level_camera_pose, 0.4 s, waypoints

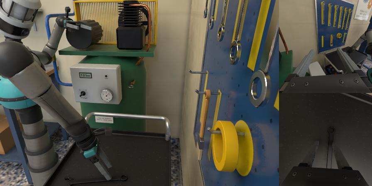R -123 558 545, 40 92 4, 10 0 -99, 48. L -319 93 1146, 77 12 -63, -62 -12 -78, 80. Camera 1434, 0 40 92, 100 1 0
R469640386540592504510500401048 L420523536577512437438488422080

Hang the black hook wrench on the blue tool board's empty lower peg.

R469643386540592504511499401040
